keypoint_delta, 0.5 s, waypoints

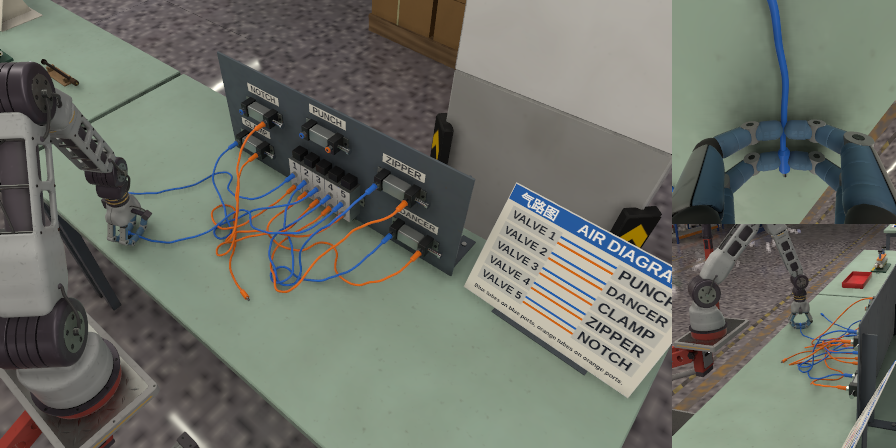R -591 1093 948, -6 100 2, -32 0 -95, 0, tips 19 -8 128, 18 8 128, -18 11 128, -18 -11 129. Base. Camera 1089, -2 74 67, 100 2 0

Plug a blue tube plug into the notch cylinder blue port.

R500463500499501496502501505t500512493i500481488m500477486r500523486 B500500500
